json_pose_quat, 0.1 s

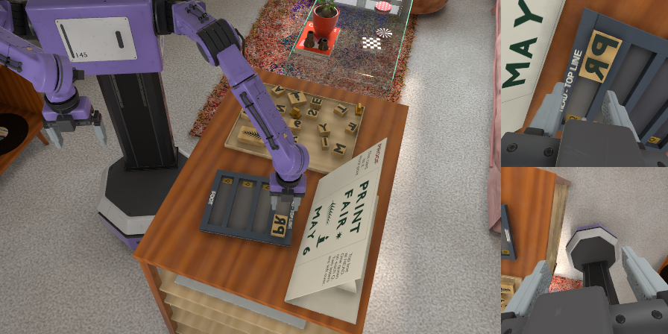R 489 -1 340, 0 0 -100, 0 -100 0, 94. L 544 508 78, 1 1 -100, -13 -99 -1, 52. Base. Camera 1226 341 1156, -61 6 -79, 8 100 1
{"right": {"position": [0.489, -0.001, 0.340], "rotation": [0.000, -1.000, 0.001, 0.000], "gripper": 0.094}, "left": {"position": [0.544, 0.508, 0.078], "rotation": [0.003, -0.998, 0.067, -0.003], "gripper": 0.052}, "base": [0.000, 0.000, 0.000]}

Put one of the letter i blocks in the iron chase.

{"right": {"position": [0.490, -0.001, 0.340]}, "left": {"position": [0.486, 0.544, 0.083], "rotation": [-0.001, -0.995, -0.103, -0.002]}}
